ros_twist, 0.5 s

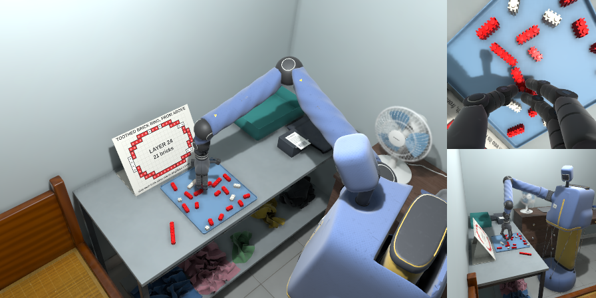R 767 -103 835, -1 -1 -100, -59 81 -1, 8, tips 0 -18 176, 15 17 178, -15 9 177. Base. Camera -61 921 2320, 41 -59 -69, -80 -60 3

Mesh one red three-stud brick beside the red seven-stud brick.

twist: {linear: {x: -0.076, y: 0.268, z: 0.000}, angular: {x: -0.01, y: 0.00, z: 0.99}}
gripper: {position: 0.005}
thumb: {thumb_x: 0.000, thumb_y: 0.000, thumb_z: 0.000}
index: {index_x: 0.000, index_y: 0.000, index_z: 0.000}
middle: {middle_x: 0.000, middle_y: 0.000, middle_z: 0.000}
cmd_vel: {linear: {x: 0.000, y: 0.000}, angular: {z: -0.002}}
